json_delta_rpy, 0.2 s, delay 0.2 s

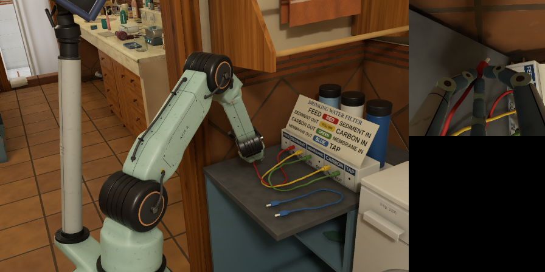R 618 208 780, 65 51 -56, 74 -58 32, 10, tips 0 -8 150, 17 10 147, -7 9 149. Base. Camera -432 -716 1487, 60 69 -41, 73 -68 -7

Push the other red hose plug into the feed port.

{"arm": {"position": {"x": 15.2, "y": 0.7, "z": -1.2}, "rotation": {"roll": 0.4, "pitch": 0.3, "yaw": -7.9}, "grip": 0.00}}
